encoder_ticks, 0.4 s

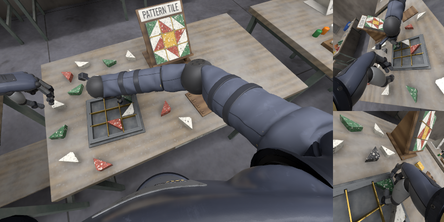R joints 66 -6 -95 66 37 -97 121, 547 63 22, 1 1 -100, 73 -68 0, 24, tips 16 20 107, 17 73 109, 6 45 64, -10 42 57, -22 42 51. L joints 72 79 -76 112 106 -56 -34, 460 300 189, 0 0 -100, -50 86 0, 12, tips 16 -34 124, 24 -60 126, 7 -60 125, -10 -40 66, -21 -39 60. Torso joints 777. Base. Camera 113 -15 610, 47 -12 -88, -24 -97 0
2802,1975,962,2803,2464,948,3419,24,16,20,107,17,73,109,6,45,64,-10,42,57,-22,42,51,2863,2951,1188,3319,3250,1413,1656,12,16,-34,124,24,-60,126,7,-60,125,-10,-40,66,-21,-39,60,777,0,0,2048

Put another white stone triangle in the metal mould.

2837,2002,983,2836,2476,946,3369,23,17,20,106,17,73,108,6,43,74,-10,41,64,-21,40,57,2863,2950,1188,3318,3250,1413,1657,12,15,-33,124,24,-60,126,6,-61,126,-10,-40,66,-21,-39,60,777,0,0,2048
